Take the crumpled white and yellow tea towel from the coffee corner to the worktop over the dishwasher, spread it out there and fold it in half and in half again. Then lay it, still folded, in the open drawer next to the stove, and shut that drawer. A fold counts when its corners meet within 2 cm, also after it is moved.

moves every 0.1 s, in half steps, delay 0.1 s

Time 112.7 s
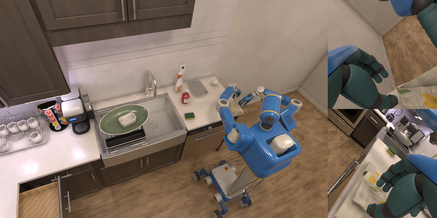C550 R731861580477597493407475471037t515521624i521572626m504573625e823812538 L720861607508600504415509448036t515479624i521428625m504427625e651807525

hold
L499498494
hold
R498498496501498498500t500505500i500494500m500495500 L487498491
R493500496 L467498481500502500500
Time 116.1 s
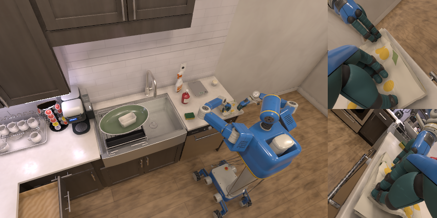C550 R729878578482598493408480467000t514546622i522547625m505547624e820819540 L690877571500600500408500460036t515479624i521427625m504428626e609811507

R512466500
R506454499
R501452498e502472504 Li500501501
R499458497 Lm500500499
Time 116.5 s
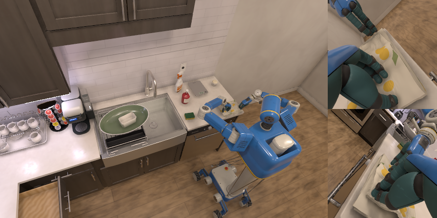C550 R732872579482598493408481467000t514546622i522547625m505547624e821816539 L690878571500600500408500460036t515479624i520428625m504428626e609811507

R499474497 Li501500500
Rt505524488i497483491m500493496 Li501500500
hold
Rt505520490i497485492m501494497
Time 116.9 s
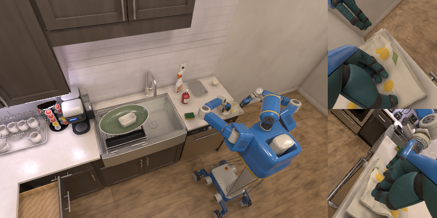C550 R733867579482598493408481467000t513546622i522548625m504547624e822812539 L690877571500600500408500460036t515479624i521428626m504428625e609811507

Rt504518490i498486493m501496497
Rt503512494i499491496m500498499 Li500500499
Rt501505497i500495498m499500500 Lm501499500
R491502496t501497500i501500500m499502502
